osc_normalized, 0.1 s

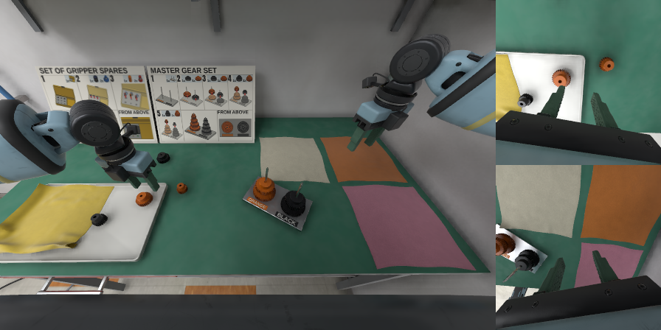R 544 -318 1002, 0 0 -100, 35 -94 0, 53. L 462 295 916, -1 0 -100, -18 -98 1, 50. Base. Head 0 49. Camera 191 0 1311, 66 0 -75, 0 -100 0

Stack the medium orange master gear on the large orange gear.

[0.000, 0.000, 0.000, 0.000, 0.000, 0.000, 0.04, 0.003, 0.078, -0.020, 0.000, 0.000, 0.000, 0.09, 0.000, 0.000, 0.000, 0.000, 0.000]
